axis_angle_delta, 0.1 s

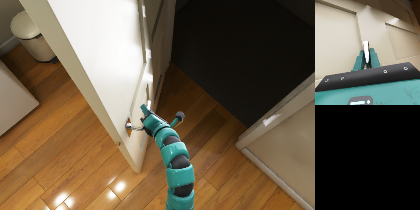R 731 18 1015, 77 42 -48, -16 -60 -79, 17. Camera 382 -28 2007, 35 0 -94, 0 -100 0

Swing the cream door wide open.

position: 0.4 -5.0 -0.1; rotation: -0.71 -0.57 0.41 4.9; gripper: 1.2
